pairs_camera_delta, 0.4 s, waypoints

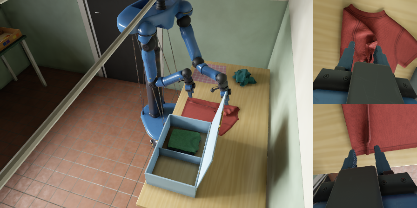R 288 -82 2003, 25 69 68, -32 72 -61, 42. L 552 -20 1894, 34 75 57, -34 66 -67, 45. Base. Camera 1469, -7 -71 -70

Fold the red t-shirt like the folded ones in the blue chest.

R: position x=+24 y=-33 z=+14 rotation rx=-3.6 ry=+0.9 rz=+0.0 grip=+5 | L: position x=+32 y=-47 z=+36 rotation rx=+2.4 ry=-2.5 rz=+1.8 | base forward=+0 left=+0 turn_left=+0.0
